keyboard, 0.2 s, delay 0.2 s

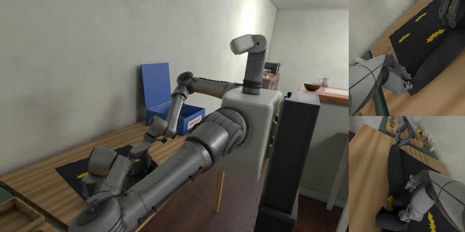R -123 608 1002, 9 99 5, -87 11 -48, 66, tips 12 10 134, 25 92 135, 6 92 135, -11 92 132. L -253 611 755, 13 98 -12, 72 -18 -68, 0, tips 17 -41 134, 26 -52 135, 5 -51 135, -11 -51 132. Base. Camera 1426, 2 31 95, 100 -7 0

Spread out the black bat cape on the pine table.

R> d1 r5 e1
